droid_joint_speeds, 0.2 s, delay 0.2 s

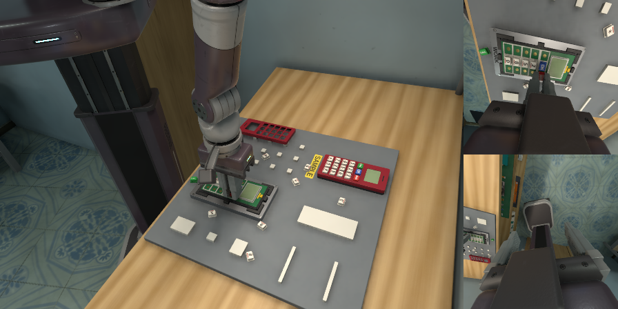R joints -22 16 29 116 0 19 22, 341 -76 287, 0 0 -100, 0 -100 0, 94. L joints 42 63 28 105 0 -16 111, 254 362 55, 0 0 -100, 46 89 0, 10. Torso joints 941. Base. Camera 716 427 572, -74 -9 -67, -1 99 -12

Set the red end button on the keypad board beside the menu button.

[0.00, 0.00, 0.00, 0.00, 0.00, 0.00, 0.00, 0.00, -0.01, 0.03, 0.00, -0.02, 0.00, -0.01, 0.01, 0.91, 0.000, 0.000, 0.000, 0.00]
